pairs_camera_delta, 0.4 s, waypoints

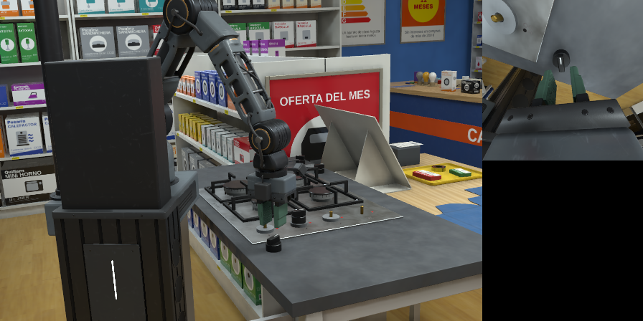R 71 131 1192, 5 97 22, 83 9 -55, 27. Base. Camera 470, -5 -97 -22

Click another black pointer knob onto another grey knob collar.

position x=+2 y=+43 z=+14 rotation rx=+0.2 ry=+5.1 rz=+1.5 | base forward=+0 left=+0 turn_left=+0.0
